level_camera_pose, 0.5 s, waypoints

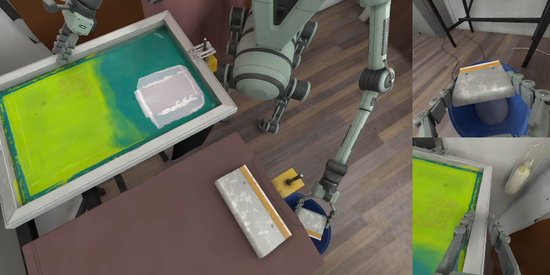R -463 553 509, -67 64 -38, -49 0 87, 32. L 431 969 19, -29 57 -77, -93 0 36, 109. Camera 1332, 0 93 37, 100 0 0
R384638377433564462451500587032 L608742255471557423407500536109

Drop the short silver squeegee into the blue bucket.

R384639377434564462450500587000 L606750252476557421404500529100
